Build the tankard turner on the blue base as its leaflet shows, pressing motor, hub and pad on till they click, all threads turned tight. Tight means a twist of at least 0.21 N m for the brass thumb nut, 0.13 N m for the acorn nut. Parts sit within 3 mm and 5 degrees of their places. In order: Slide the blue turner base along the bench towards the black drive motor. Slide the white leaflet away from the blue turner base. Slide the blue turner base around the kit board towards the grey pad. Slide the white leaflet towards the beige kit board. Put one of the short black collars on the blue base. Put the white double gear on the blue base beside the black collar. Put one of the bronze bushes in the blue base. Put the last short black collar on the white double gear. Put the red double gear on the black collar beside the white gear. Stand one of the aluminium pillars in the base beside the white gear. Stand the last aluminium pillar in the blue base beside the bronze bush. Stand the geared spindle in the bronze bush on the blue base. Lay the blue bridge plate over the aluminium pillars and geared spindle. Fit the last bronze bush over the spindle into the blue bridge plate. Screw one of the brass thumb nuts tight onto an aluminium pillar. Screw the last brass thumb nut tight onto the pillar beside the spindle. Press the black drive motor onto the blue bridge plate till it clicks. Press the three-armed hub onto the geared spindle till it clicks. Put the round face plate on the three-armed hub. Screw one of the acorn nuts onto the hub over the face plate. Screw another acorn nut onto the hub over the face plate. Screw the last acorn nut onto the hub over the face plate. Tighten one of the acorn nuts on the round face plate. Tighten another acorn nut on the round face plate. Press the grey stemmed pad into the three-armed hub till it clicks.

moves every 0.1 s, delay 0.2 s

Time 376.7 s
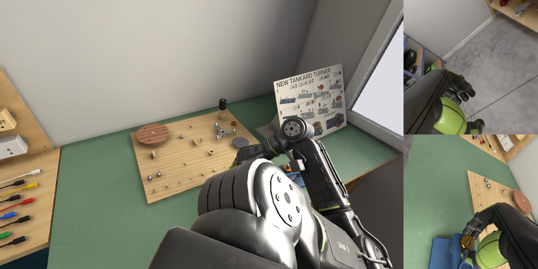C540 R534630348497600498401497516019t513530624i524563626m506564625r490541557l479541552e572610282 L408580120500600500590500543041t515481624i521425625m504425625r487425621l472424609e479582104 E430540

R499500500500514500500t506526490r500501499l500501499
R499500500500514500500
R499500500500513500500
R499500500500514500500
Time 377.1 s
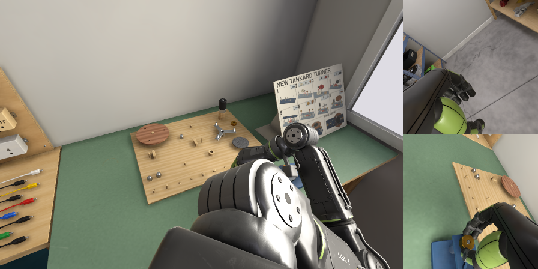C540 R534630348497600499407497536019t513530624i524563626m506564625r490542556l478542551e570612277 L408580120500600500590500543041t515481624i521425625m504425625r487425621l472424609e479582104 E430540

R499500500500514500500
R499500500500514500500
R499500500500514500500t507526490r500501500
R499499500500514500500
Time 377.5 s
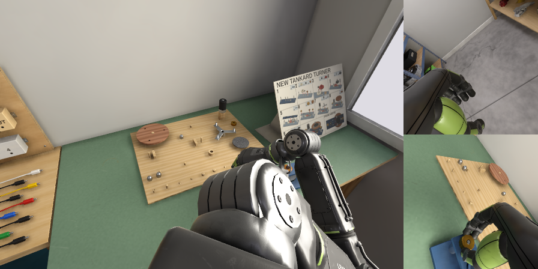C540 R534630348496600500416497555019t513530624i524563626m506565625r490542556l478542551e568614272 L408580120500600500590500543041t515481624i521425625m504425625r487425621l472424609e479582104 E430540

R499500500500514500500
R499500500500514500500
R499499500500511500500t509526491e491505493
hold
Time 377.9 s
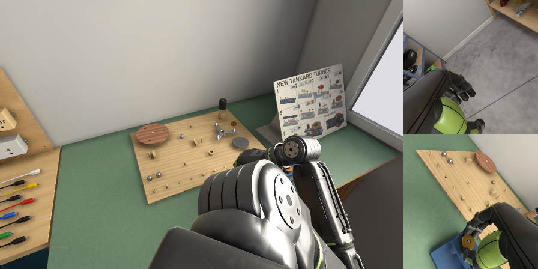C540 R534630347496600501430497571019t513530624i524563626m506565625r490543556l478542551e565616267 L408580120500600500590500543041t515481624i521425625m504425625r487425621l472424609e479582104 E430540

R499500500
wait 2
R499499500t505514497i499493498m500493498
Rt499500500i500499500m500499500
R499498500t500498500i500502500m500502500
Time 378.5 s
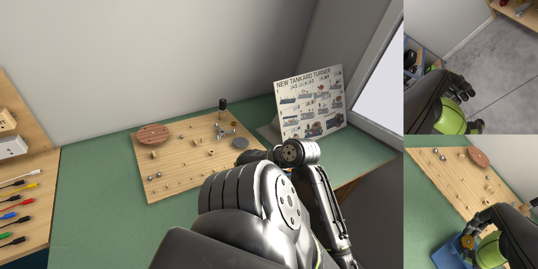C540 R534630347496600501433497574019t513530624i524563626m506565625r490543556l478542551e563617267 L408580120500600500590500543041t515481624i521425625m504425625r487425621l472424609e480582104 E430540

Rt500496500i500504500m500504500
Rt502493499i499507499m500507499r500499502l500499501
Rt502494500r500497503l501498505
Rt502497500i500504500m500502500r500498506l500499503
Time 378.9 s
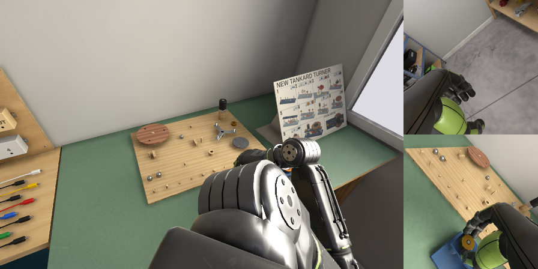C540 R534630347496600501433497574028t513526624i524567626m506569625r490543556l478542551e563617267 L408580120500600500590500543041t515481624i521425625m504425625r487425621l472424609e480582104 E430540

Ri500501500m500499500r500499504l501498505
Rl500500503
Rr500500502
R499499501500498500500r500500502l500500502
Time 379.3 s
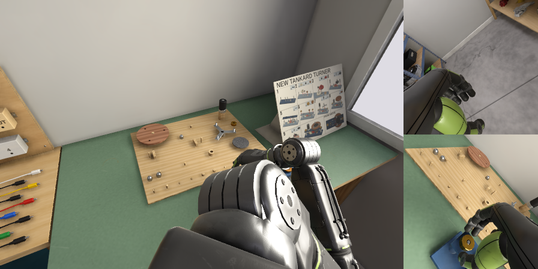C540 R534630347496600501433497574034t515522624i523571625m506571625r490541562l478540556e563617267 L408580120500600500590500543041t515481624i521425625m504425625r487425621l472424609e480582104 E430540

R499500502500488499500r500500502
R500500503499477499500r500500502
R500500504499466500500r500500502l500500501e519488526
R500501504500460500500r500500502e518487533
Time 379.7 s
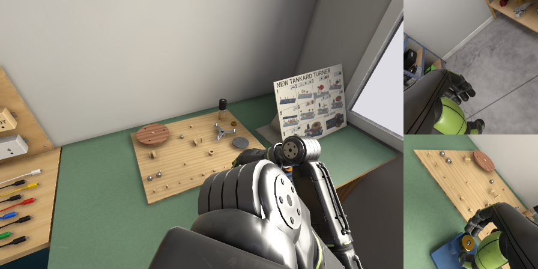C540 R534630348497600500421498561034t515523624i523571625m506571625r490540564l478540558e567615271 L408580120500600500590500543041t515481624i521425625m504425625r487425621l472424609e480582104 E430540

R500501503500457500500l501499501e517486536
R499500501499457500500
R499499501499462500500
R499499502500468500500
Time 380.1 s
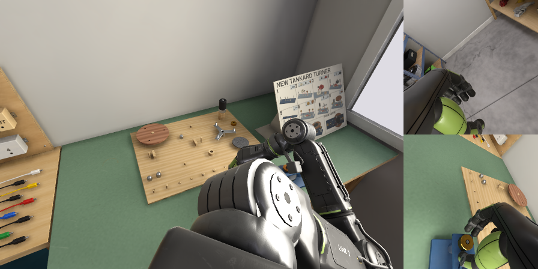C540 R534630348497600498400497503034t518522624i523571625m506571625r490540566l479539559e574608285 L408580120500600500590500543041t515481624i521425625m504425625r487425621l472424609e479582104 E430540

R499500503500481500500t494501500
R499501502500493500500t496499500
R500500501
Rt497497500
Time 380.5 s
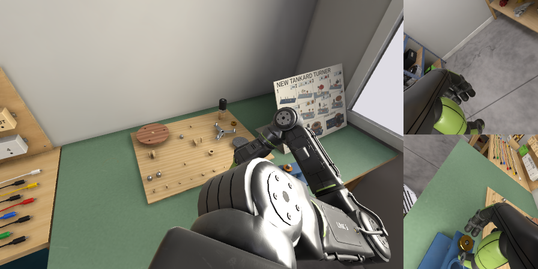C540 R534630348498600497404497472031t516525624i523571625m506571625r490540566l479539560e576605293 L408580120500600500590500543041t515481624i521425625m504425625r487425621l472424609e479582103 E430540

hold
Rt499496500
R499501501t501503500i500496500m500495500
R500503501
R500503501t501503501i500496500
